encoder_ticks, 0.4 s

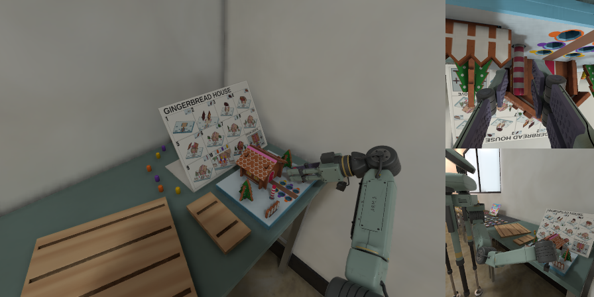R joints 76 58 -33 69 -89 102 117, 706 -390 64, 60 60 -53, -71 71 0, 29. Torso joints 613. Base. Camera 242 -20 539, 80 -19 -57, -23 -97 0
2912,2711,1678,2836,1038,3207,3380,29,613,0,0,2048

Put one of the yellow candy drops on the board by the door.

2909,2740,1685,2836,1052,3216,3398,29,613,0,0,2048
